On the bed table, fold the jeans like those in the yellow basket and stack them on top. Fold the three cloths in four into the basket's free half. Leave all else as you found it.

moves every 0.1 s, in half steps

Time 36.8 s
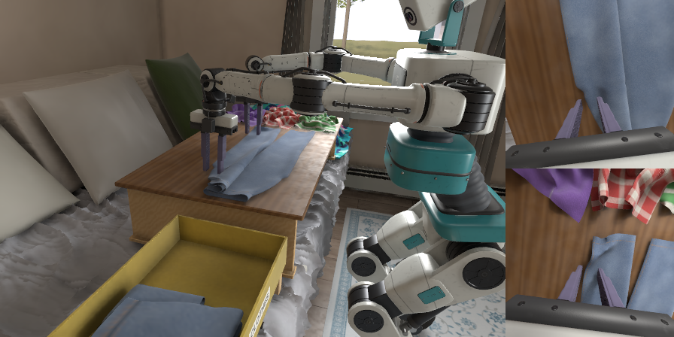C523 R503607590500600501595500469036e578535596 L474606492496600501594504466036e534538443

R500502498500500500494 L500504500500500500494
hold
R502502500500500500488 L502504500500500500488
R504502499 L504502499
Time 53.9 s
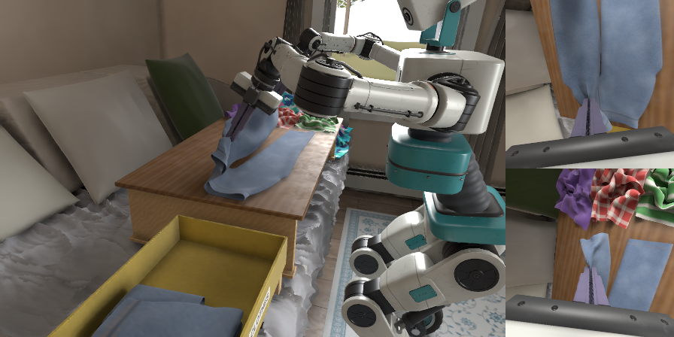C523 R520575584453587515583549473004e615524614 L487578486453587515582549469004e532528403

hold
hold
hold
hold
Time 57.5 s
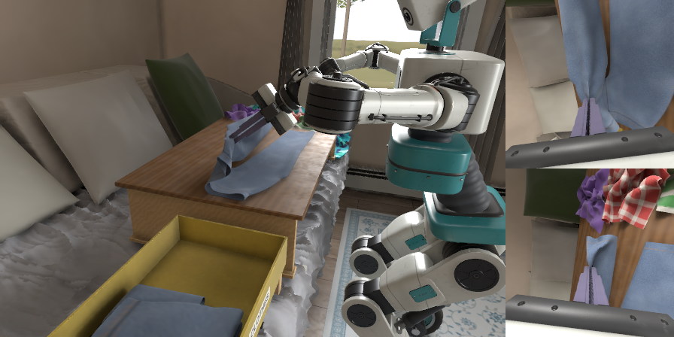C523 R518581587423559525556581482004e625533619 L489579485426562524558578477004e536533394

R511518498502500509500 L513506494504500513500
R515518495503500505500 L516508493502500511500
R522518492501500504500 L518512493502500509500
R528518493501502504500 L520514493502500509500
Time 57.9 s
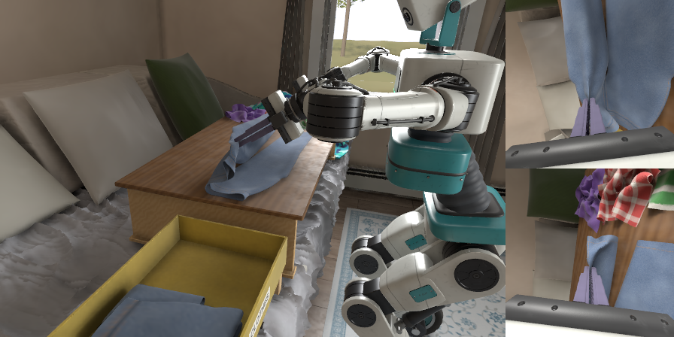C523 R522585585421555526552583483004e628536620 L493581484421556526552583479004e536536392

R530518493 L521514494503500507500
R528516491499500496500 L520514493
R530514491496500487500 L518516491
R532512492497500485500 L518516493498498498500
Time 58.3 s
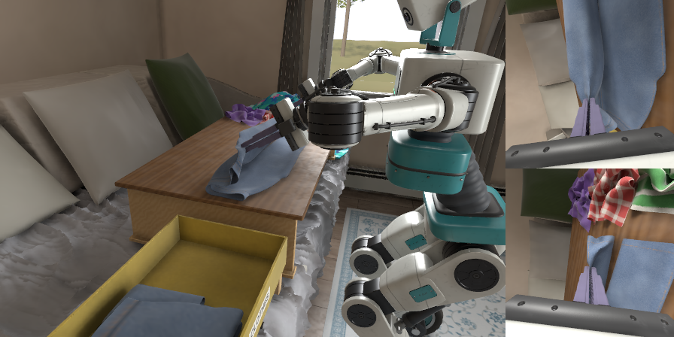C523 R529588583424560525557580482004e631538621 L497584482420554526550584480004e537539391

R535512488495500483500 L518518493
R539510489495500483500 L520520493498500498500
R537508489497500485500e510486502 L520520493498500498500
R524506492498500491500 L511512494
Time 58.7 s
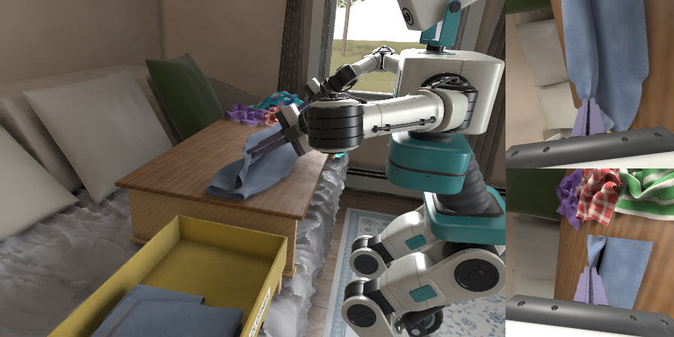C523 R537590580430568523565573479004e633536621 L501588481421556525552583479004e537541392

hold
hold
hold
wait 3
R513506496499502494500 L507508497498500498500
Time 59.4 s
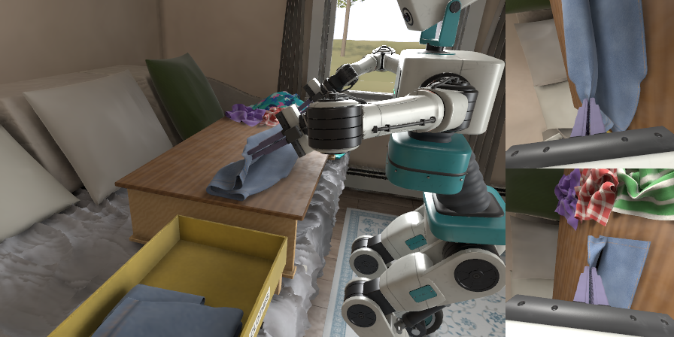C523 R537591580431569522566572479004e633535621 L501589481421556525552583479004e537541392

R526514493496502487500 L513516494499500496500
R530518489495500485500 L518520493499500496500
R530518489495500485500 L517520495
R530516489495500483500 L515520495498500498500
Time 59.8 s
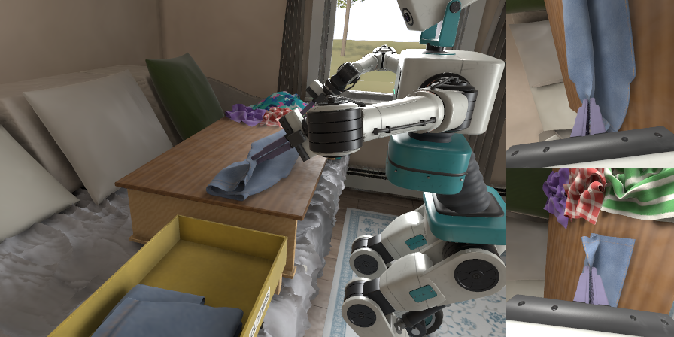C523 R543594578439576520572565476004e634535621 L505593480423558525554581478004e537543391

R532516490495500483500 L515520495499500496500
R530518489495502485500 L516520493499500496500e500498500
R530518491495502485500 L516520493499500496500
R530518491495500485500 L513520496499498496500
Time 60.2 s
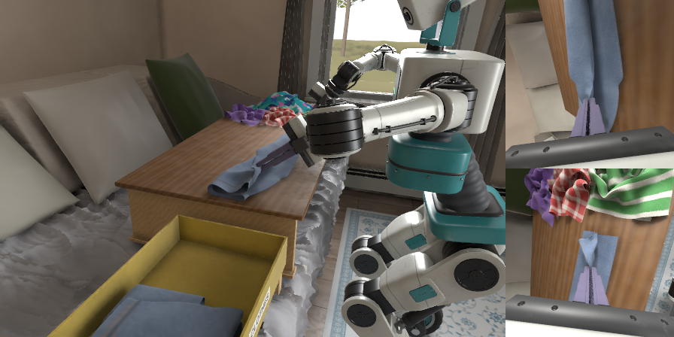C523 R550598576448584517579555473004e634534621 L508597479425561525557579477004e537543391

R528516491497500485500 L511520496499498496500
R519510495 L507512497
R507504497499500496500
hold
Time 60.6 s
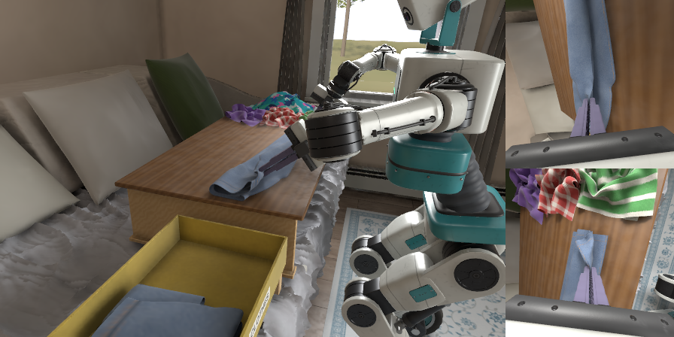C523 R554600574454587515583548473004e634534621 L510600478426562524558578477004e537545392

hold
hold
hold
R495502503502500502500
R491506504503500505500 L498502498498500498500
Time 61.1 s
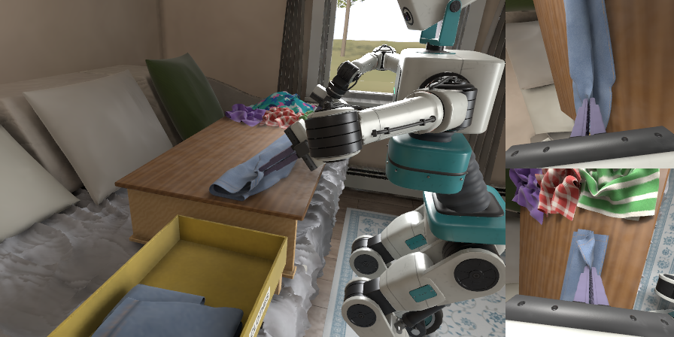C523 R553601575453587516583549473004e633534621 L510600478426563524559578477004e537545392

R491508504501500504500 L496504499
R489508504501500504500 L496504499500500498500
R489508504501500504500 L496504499501500496500
R491506504501500504500 L496504499
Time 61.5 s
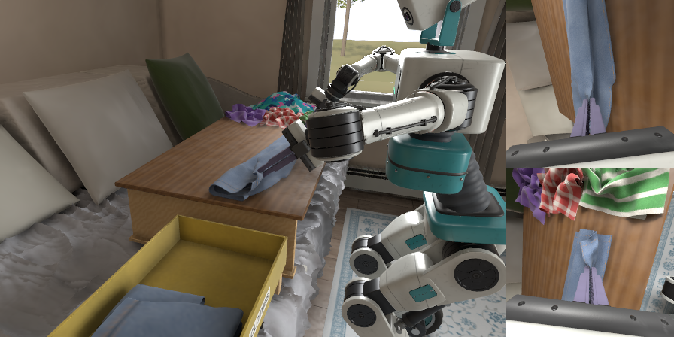C523 R551602575450585516581552473004e633536621 L509601478428565524560576477004e537544391

R495504503502500502500
L498502500498500500500
hold
hold
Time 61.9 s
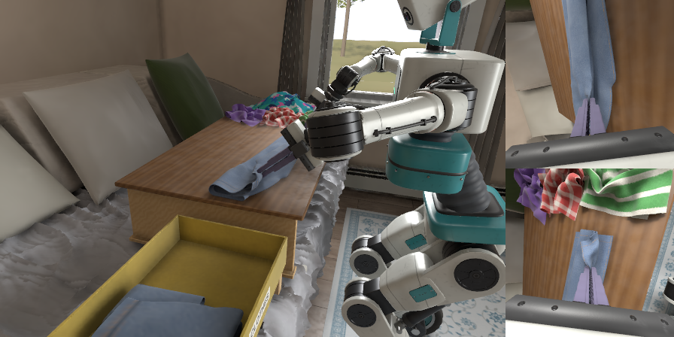C523 R551603576450585517581553474004e633536621 L509601478428565524561576476004e537544391

R500500500500500498510 L500498498499498496510
R500498500499500496516 L498498500496498489516
R502496500497500493500 L498496500496498489500
R502496500497500493524 L498494500496498489526
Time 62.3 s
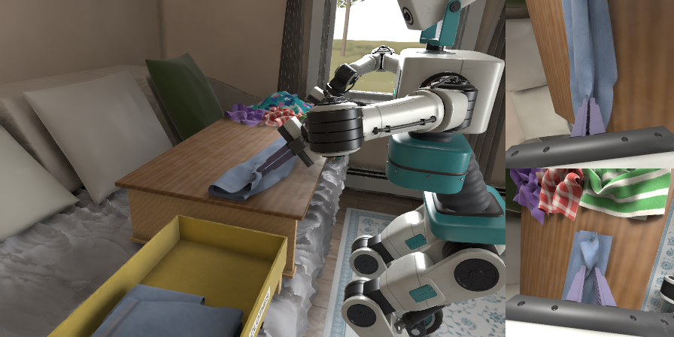C523 R551602576453587515582550473029e632535621 L509601478432570522566571475009e537542391

R500494498499500494500 L500494500496500489500
R502494498499500494500 L500490502496500487500
R504490499496500491500 L502486498495500485500
R506484499494500487500 L506482499495500485500
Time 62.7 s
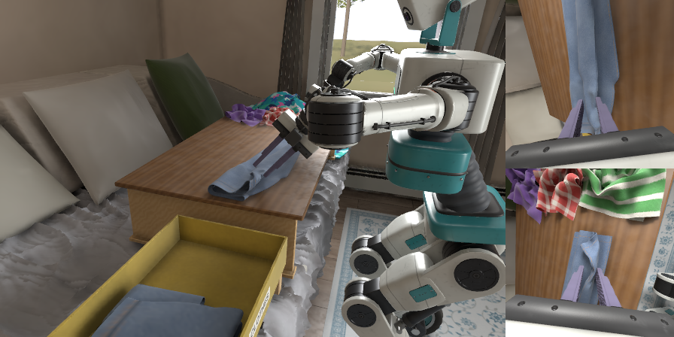C523 R552600576458590514585544472030e631534621 L509598478440578519573563473030e537539392

R509478498497500485500 L511476498495500483500
R509472496497500485500e489474496 L513472496495500483500
R509472496494500487500 L511470496495500483500
R506472499495500485497 L507472497493500482497
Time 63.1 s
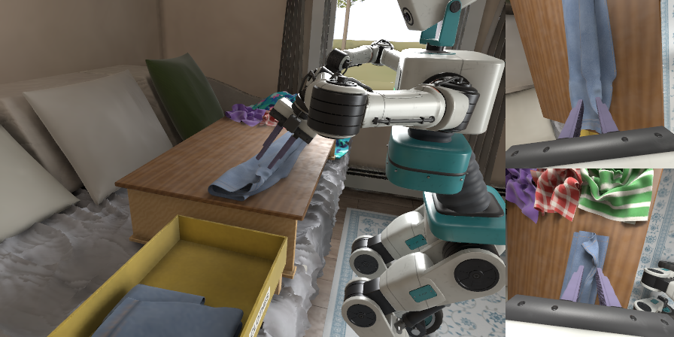C523 R554594575468594510590533471030e629530620 L511592477451586516580552471030e537534392

R500476502495500483500 L502476502492500478500
R495480505495500483494 L497478507491500474500
R490482508493500482500 L491480515491500472496
R483482513493500480496 L488482522491500472493
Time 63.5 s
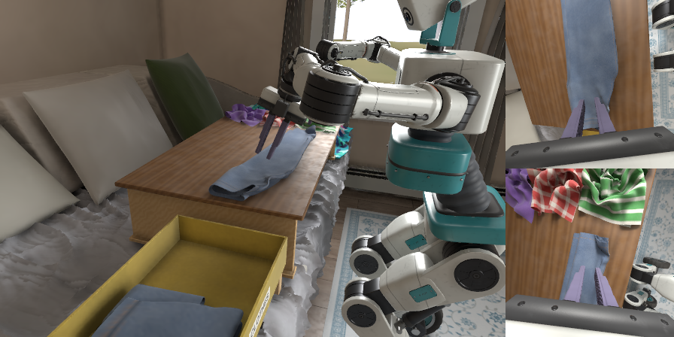C523 R552590576482598506593519469020e625527618 L510587480469595510589532468019e534530397

R479482516495500481500 L483482527491500472500
R479484516495500483500 L481484527491500474500e481484558
R486490510 L489492516495500485500e491484535
Le498494510
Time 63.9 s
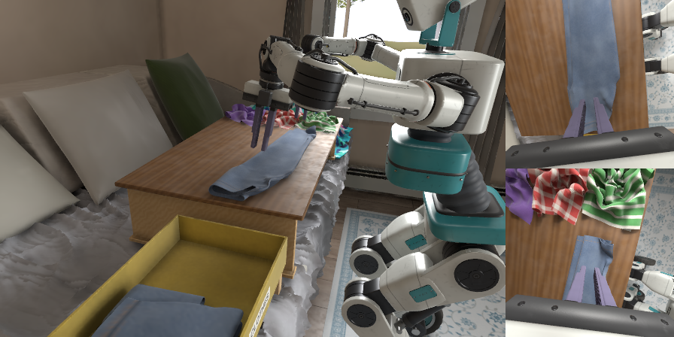C523 R548587579492600503595509469020e618525616 L507585484485599504593516466020e531527408

R500498500500500500500
R500500500
L498500500
hold
hold
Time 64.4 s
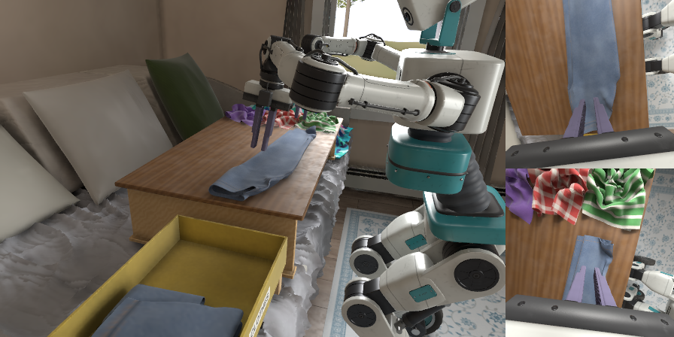C523 R548587579492600502595508469020e618525616 L507584484484599505593517466020e531527407

R502500509498516500503 L490498480500484498503
R505500517496530497504 L481496458501468496505
R507500520494536497500 L479496451503462496500
R507502520494538497507 L478496453503462496508
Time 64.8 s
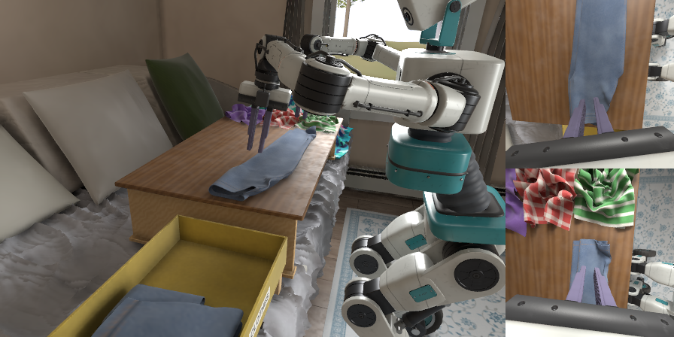C523 R549587582494600501588506452024e619525617 L504584477485599503598515485020e532527403

R505502519494536497500 L480496454501464494500
R505502519494536497500 L482498456501464494500
R505502517494536497500 L481498458501464496500
R505504515494536497504 L481496460501462496505
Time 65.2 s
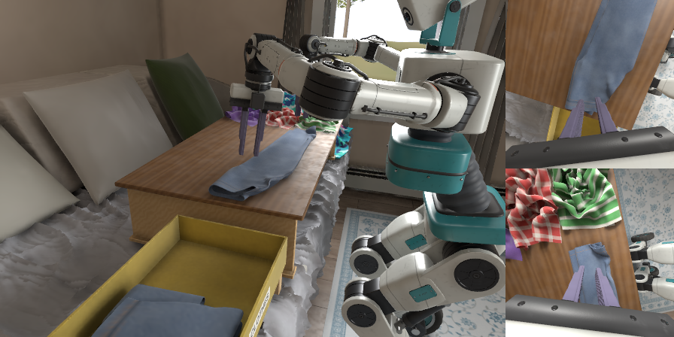C523 R550587586496600498571502429027e621526617 L500583467489599501599511513028e535528398

R505504515494536497500e510496502 L483496462501462496500
R505504515494536497500 L482498464501464496500
R503504515496536497500 L484498465503464496500e509494485
R501506514494536497504 L484498466503464496505
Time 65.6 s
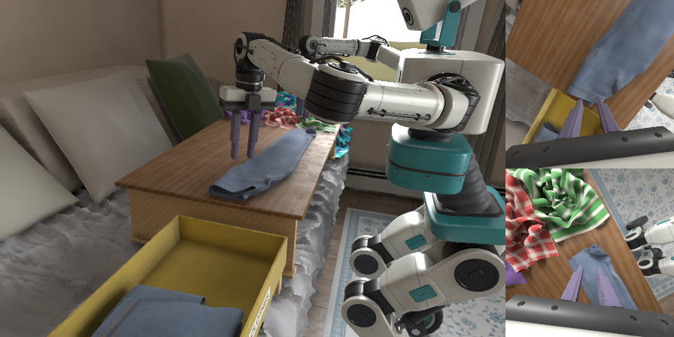C523 R551588589497600495548497412031e624526618 L496582459492600499591507541033e536528394

R504506513494536499500 L485498469501464496500
R504506513494536499500 L485498471501464496500
R504506511494536497500 L487498471501462496500
R502506511494536497504 L487498473501462496505
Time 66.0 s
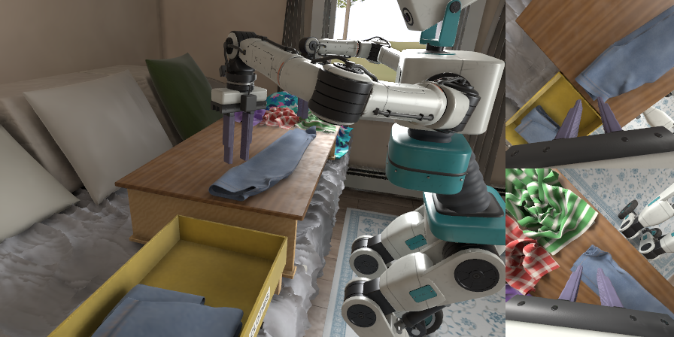C523 R552590592497600491522492403035e626528619 L493582452495600499576504565038e538528392

R502506511494536497500 L486500475503464496500
R504508509494536497500 L488500477503464496500
R503508507496536497500 L488500477501464496500
R503508507496534497500 L490500480501466496500
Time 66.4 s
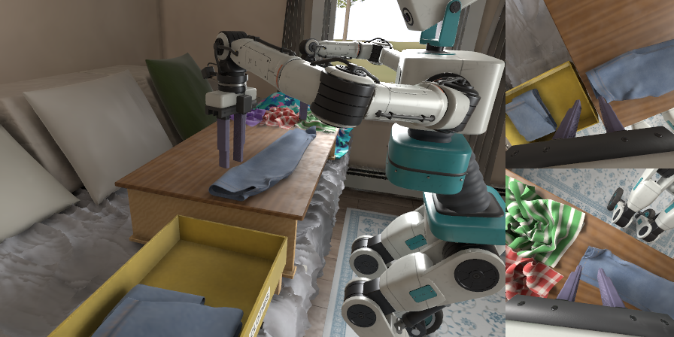C523 R553591594497599488494488401039e628529619 L490582447499600500555501584043e538529391

R503510507496526497500 L491500482501472496500
R503514507496516497503 L491500484500480498503
R501520506498514500500 L490500486500486500500
R501524506498514500500 L490500486500486502500e505494493
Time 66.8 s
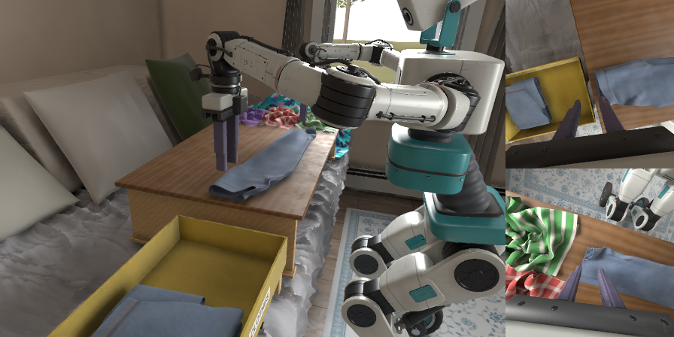C523 R553594595496599486478486404039e629530620 L488582443501600500540500592043e538529390

R501526504498512500500 L492500488500486502500
R501524504498512500500 L494500491500486500500
R502516502
R500504500500502500500
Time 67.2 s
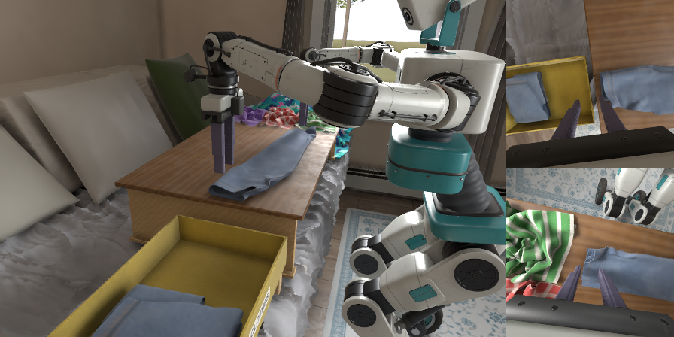C523 R553599596495599485470484406042e630532620 L486582441500600500531500595046e539529389

R500500500
hold
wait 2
R500506500
R498514500
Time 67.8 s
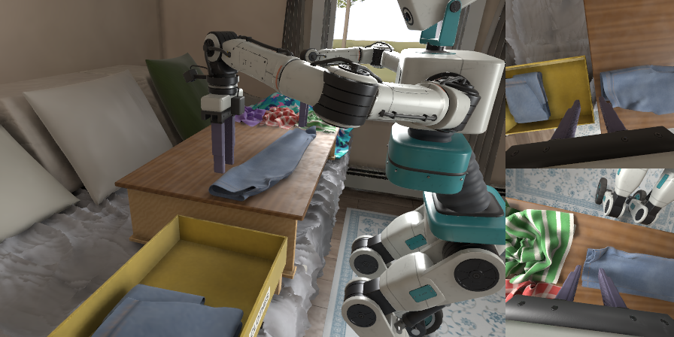C523 R553600596495599485470485406042e630532620 L486582441500600500531500595046e539529389

R498518500
R498518500
R498518500
R500518500
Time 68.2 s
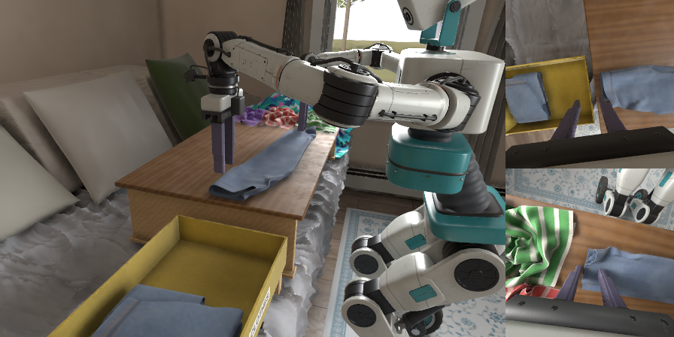C523 R553604596495599485470485406042e630533620 L486582441500600500531500595046e539529389

R500510500
hold
hold
R500502500
R500504500
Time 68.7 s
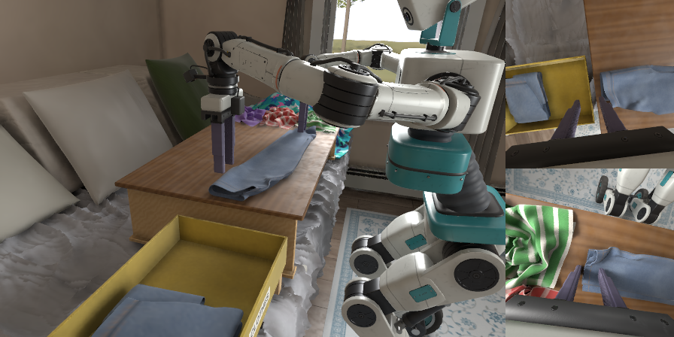C523 R553605596495599485470485406042e630534620 L486582441500600500531500595046e539529389

hold
R500502500
R500504500
R500506500
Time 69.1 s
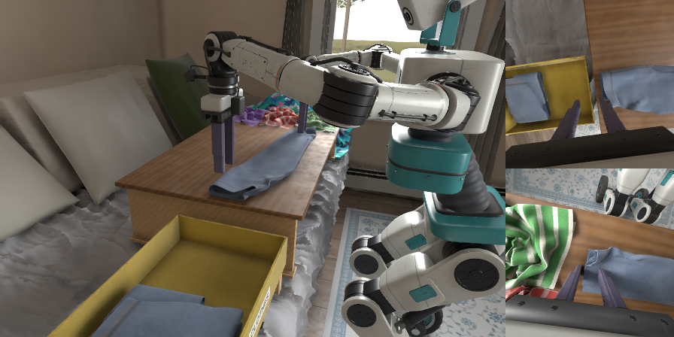C523 R553606596495599485470485406042e630534620 L486582441500600500531500595046e539529389

R500508500
R500508500
R500508500500502500494
R500506498
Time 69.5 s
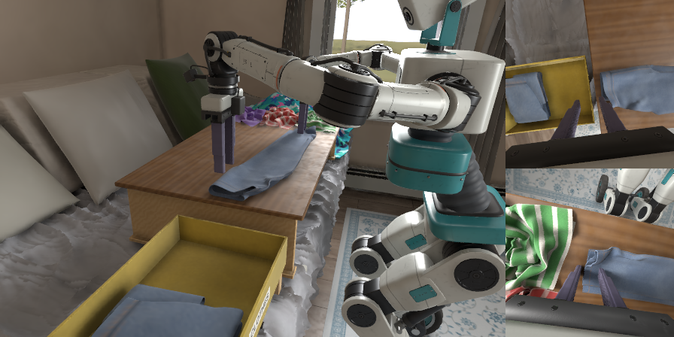C523 R553607596495599486469485406042e630534620 L487582441500600500531500595046e539528389

R500506498498500500500
hold
hold
hold
R499506496498500500493
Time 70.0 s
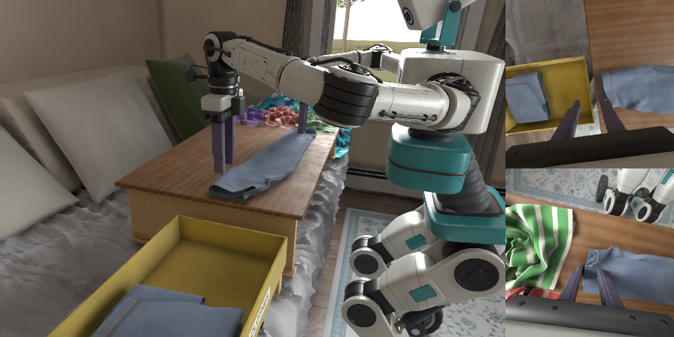C523 R553607596495599486469485406036e630534620 L487582441500600500531500595046e539529389

hold
R499504494500500500494
R498504491
R498504491498498500494
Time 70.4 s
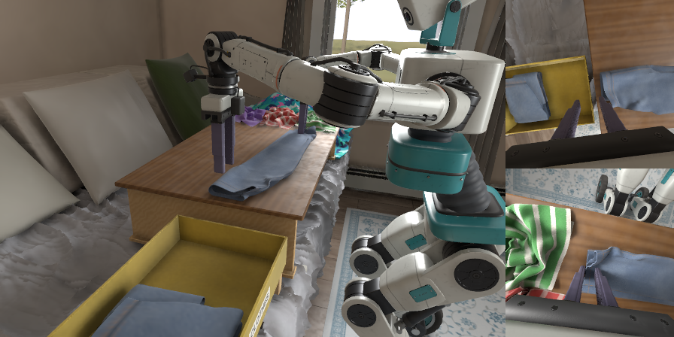C523 R553607595495599486469485406024e629534620 L487582441500600500531500595046e539529389

R498504491
R497506493500500500493
R498506491
R500506492500500500494
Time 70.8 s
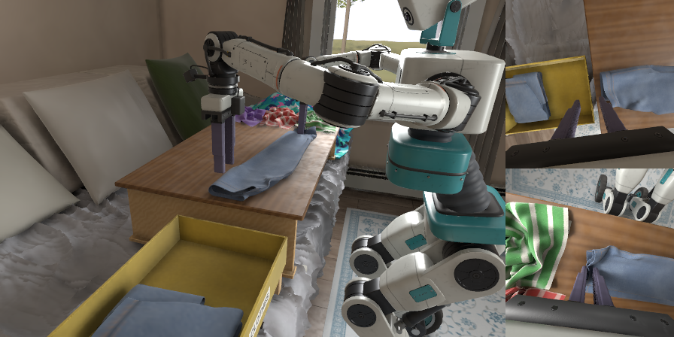C523 R552607594495599486469485406014e628534620 L487582441500600500531500595046e539528389

R499506494
R499506494498500500495
R499506494498500500495
hold
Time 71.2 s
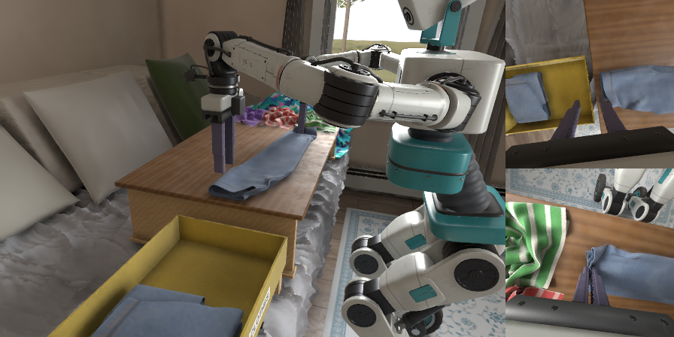C523 R552606593495599485469484406006e628534620 L487582441500600500531500595046e539528389

hold
R503510496
R503508496
R502508498
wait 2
R502500498
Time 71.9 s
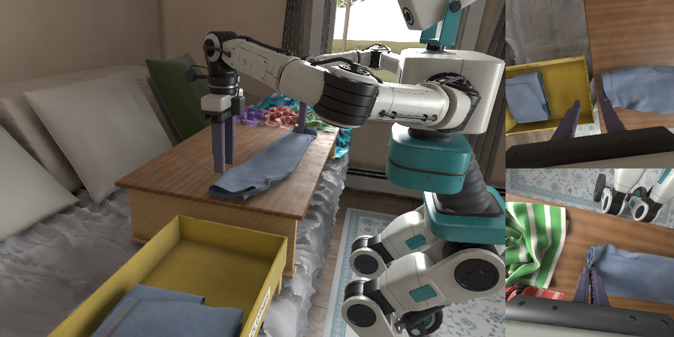C523 R552606593495599485469484406005e628534620 L487582441500600500531500595046e539529389

R503492496
R501486496
R499478496502500498500
R497472493511500496500
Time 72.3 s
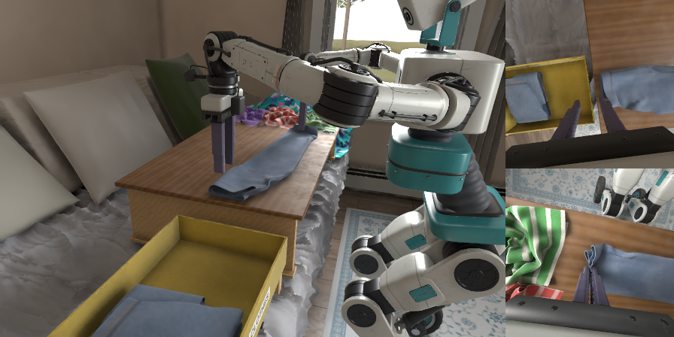C523 R552602592496599487469486406005e628533620 L487582441500600500531500595046e539529389

R496470491520500493500
R494468487524498492500
R495466483526498491500
R494462479526500491500
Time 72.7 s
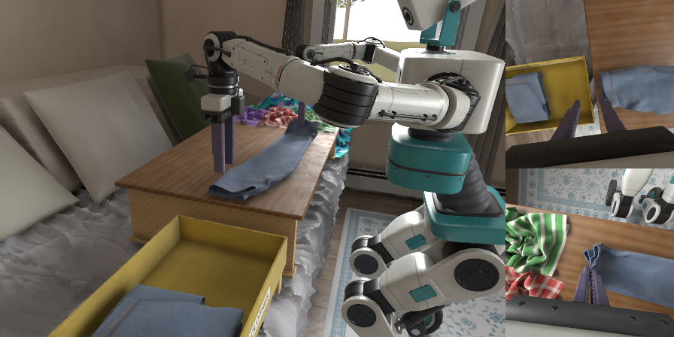C523 R551595589502600505469506405005e619528617 L486582441500600500531500595046e539528389

R492462478522500492500
R495476485513500494500
hold
hold
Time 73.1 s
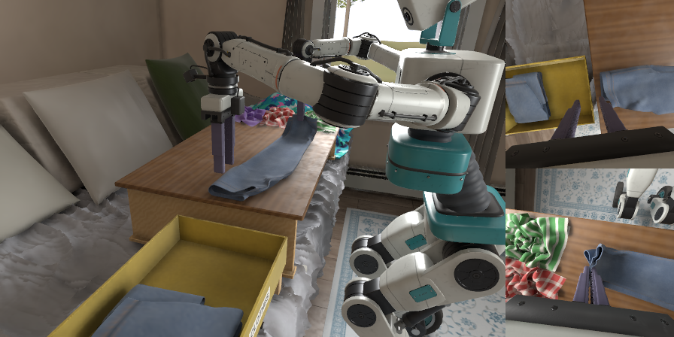C523 R550590586505599514469515406005e612523613 L486582441500600500531500595046e539528389

hold
R493484482506500499500
R488470465515500497500
R485466459517500495500
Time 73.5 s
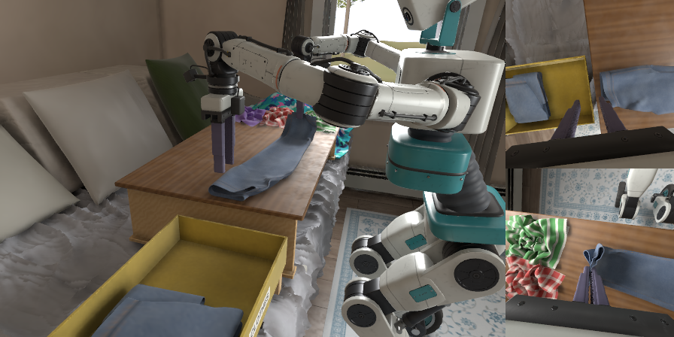C523 R548586581507598520470522407005e607521610 L486582441500600500531500595046e539528389

R485472459517500495500e447468456
R484478456517500495500e448468452
R484486454517500495500e447468445
R484494454515498495500e452466442
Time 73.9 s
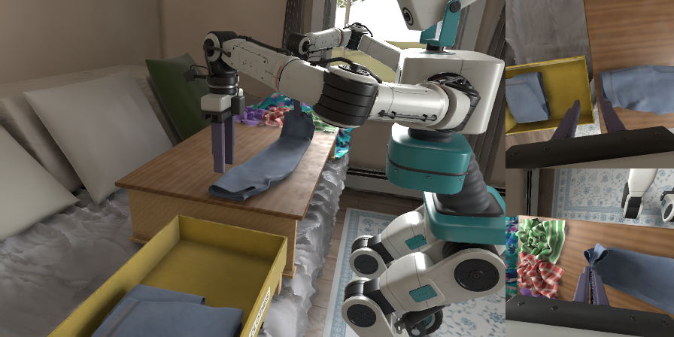C523 R545582571511594533471535411005e596514599 L486582441500600500531500595046e539529389

R482498454513500496500e456474443
R483500450511500496500e457472435
R483500450511500496500e458476431
R481500450513500498500e460488433
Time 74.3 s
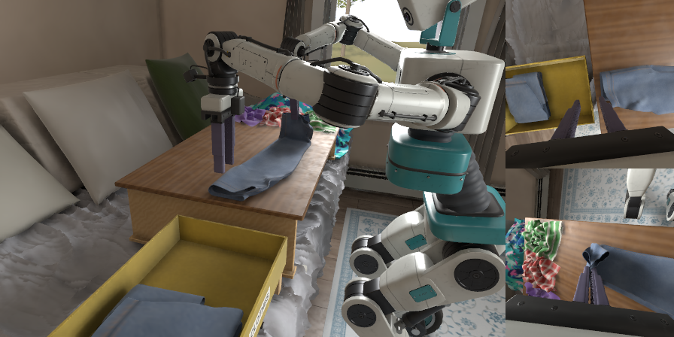C523 R541582560514590542472544415005e586508585 L486582441500600500531500595046e539529389

R483502450513500498500e464490432
R484506452509498498500e470488431
R484510454507498497500e473496438
R483518458506500499500
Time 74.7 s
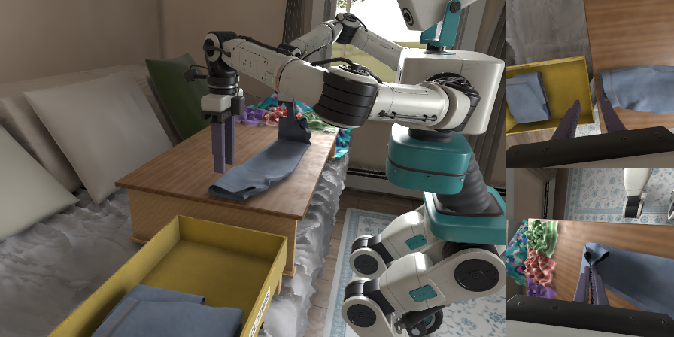C523 R537584550515586548474551418005e579506570 L486582441500600500531500595046e539529389

R483524458504500499500
R483528458504500499500
R485528461506500499500
R487528463
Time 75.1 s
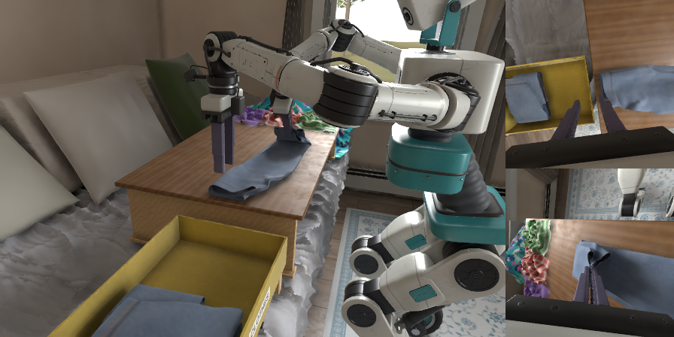C523 R534590541517584552474554420005e573512559 L486582441500600500531500595046e539529389

R488528465
R488530467
R488532467
R488532467
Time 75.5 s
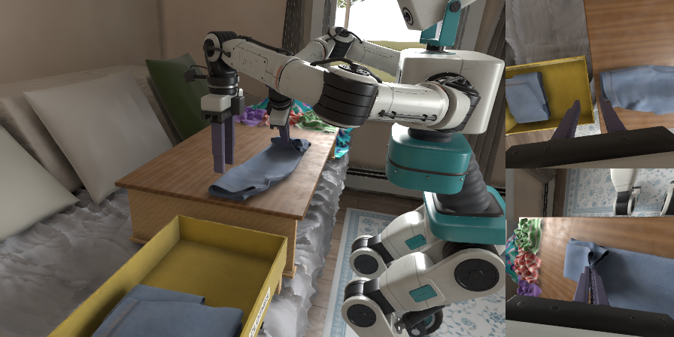C523 R531596533517584552474554420005e570517552 L486582441500600500531500595046e539529389

R491532472
R495520483
hold
hold
